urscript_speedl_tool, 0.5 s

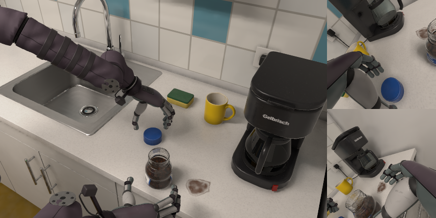R -21 607 447, 23 34 91, 97 0 -24, 99, tips 16 -15 140, 21 99 141, 3 99 140, -13 99 136, -28 102 121. L -31 643 716, 0 100 0, -99 0 -11, 82, tips 16 6 140, 21 -91 141, 4 -91 141, -12 -91 136, -27 -94 121. Camera 709, 1 62 78, 100 -2 0

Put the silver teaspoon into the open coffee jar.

speedl(in_tool([0.030, 0.038, -0.152, 0.00, 0.00, 0.00]), a=5) # right
rq_move(35) # right
set_thumb([0.000, 0.000, 0.000]) # right
set_index([0.000, 0.000, 0.000]) # right
set_middle([0.000, 0.000, 0.000]) # right
set_ring([0.000, 0.000, 0.000]) # right
set_little([0.000, 0.000, 0.000]) # right
speedl(in_tool([0.001, 0.000, -0.062, 0.00, 0.00, 0.00]), a=5) # left
rq_move(72) # left
set_thumb([0.000, 0.000, 0.000]) # left
set_index([0.000, 0.000, 0.000]) # left
set_middle([0.000, 0.000, 0.000]) # left
set_ring([0.000, 0.000, 0.000]) # left
set_little([0.000, 0.000, 0.000]) # left
